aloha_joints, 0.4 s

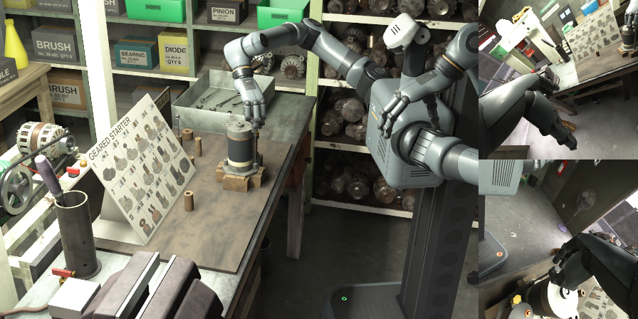R joints 100 73 -74 104 143 -72 -52, 492 -80 1027, 0 4 -100, -25 97 4, 19, tips 16 29 123, 25 65 125, 6 64 124, -13 40 67. L joints -66 83 136 114 126 -115 25, 208 421 1249, 0 1 -100, -100 0 0, 96, tips 17 13 122, 29 -106 123, 6 -107 125, -18 -107 121. Torso joints 516. Base. Camera 675 1584 1848, -7 -87 -49, -100 8 -1
[-1.144, 1.450, 2.378, 1.996, 2.191, -2.010, 0.428, 1.00, 0.017, 0.013, 0.122, 0.029, -0.106, 0.123, 0.006, -0.107, 0.125, -0.018, -0.107, 0.121, 1.753, 1.271, -1.294, 1.822, 2.498, -1.264, -0.915, 0.19, 0.016, 0.029, 0.123, 0.025, 0.065, 0.125, 0.006, 0.064, 0.124, -0.013, 0.040, 0.067, 0.516, 0.000, 0.000, 0.000]

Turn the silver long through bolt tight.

[-1.145, 1.453, 2.382, 1.994, 2.192, -2.013, 0.430, 1.00, 0.017, 0.013, 0.122, 0.029, -0.106, 0.123, 0.006, -0.107, 0.125, -0.018, -0.107, 0.121, 1.720, 1.062, -1.233, 1.572, 2.564, -1.628, -1.322, 0.20, 0.016, 0.029, 0.123, 0.025, 0.064, 0.124, 0.006, 0.064, 0.124, -0.013, 0.040, 0.067, 0.515, 0.000, 0.000, 0.000]
